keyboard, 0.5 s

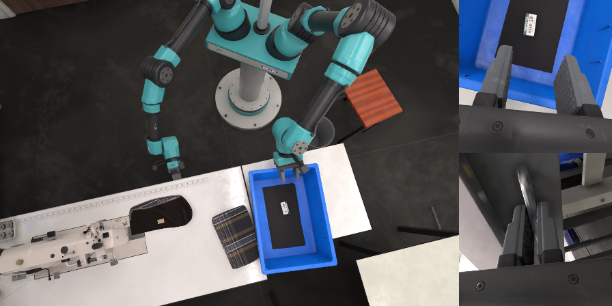R -262 1297 141, 22 21 -95, -5 98 21, 8. L 225 969 130, 17 71 -68, -97 0 -24, 44. Camera 1323, 0 98 22, 100 0 0

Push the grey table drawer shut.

R> s2 x7 L> a6 r8 w21 k4 l1
